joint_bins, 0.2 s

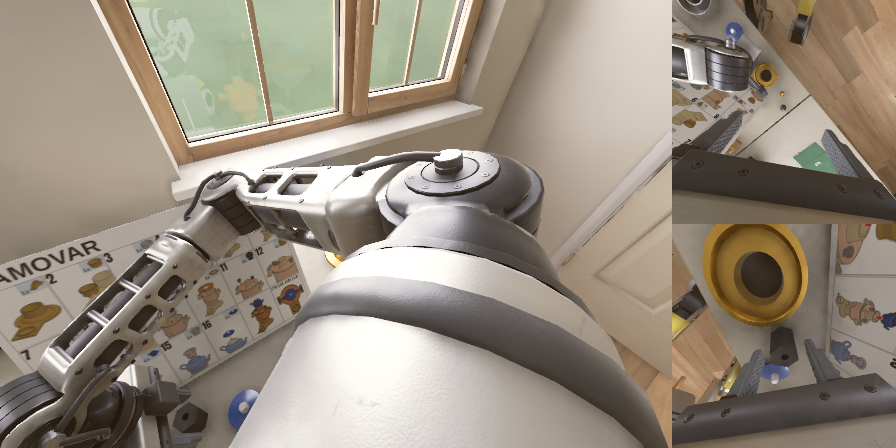R joints 70 16 -99 102 -105 93 29, 317 -45 42, -12 -22 -97, 87 -49 0, 57. L joints 106 34 -85 107 -73 100 -105, 390 103 320, 0 0 -100, 0 100 0, 110. Torso joints 399. Base. Head -66 43. Camera 74 -75 526, 30 -66 -69, -91 -41 0

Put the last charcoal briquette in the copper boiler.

128 128 128 128 128 128 128 0 128 128 128 128 128 128 128 255 128 128 128 128 128 128
